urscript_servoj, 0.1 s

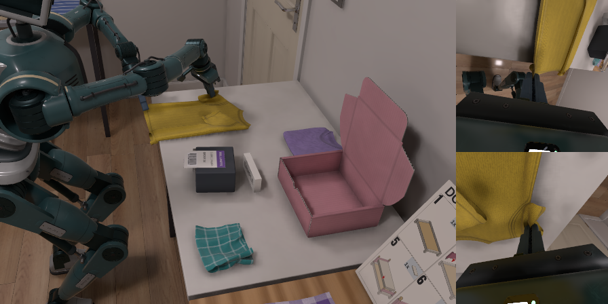R joints 94 -13 -103 48 -88 65 -145, 575 145 35, 29 18 -94, -46 89 3, 3. L joints 84 70 -101 139 77 -39 74, 331 112 19, 20 -63 -75, 1 -77 64, 3. Torso joints 252. Base. Camera 294 -1206 830, 20 76 -61, 97 -23 3
servoj([1.6442, -0.2278, -1.7942, 0.8346, -1.5284, 1.1370, -2.5264]) # right
rq_move(248) # right
servoj([1.4611, 1.2286, -1.7662, 2.4325, 1.3506, -0.6880, 1.2957]) # left
rq_move(249) # left
set_torso([0.252])
set_base([0.000, 0.000, 0.0000])

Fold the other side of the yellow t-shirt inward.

servoj([1.6614, -0.1762, -1.7881, 0.9085, -1.5308, 1.1229, -2.4456]) # right
rq_move(255) # right
servoj([1.5102, 1.1421, -1.7440, 2.4490, 1.2935, -0.8472, 1.4290]) # left
rq_move(252) # left
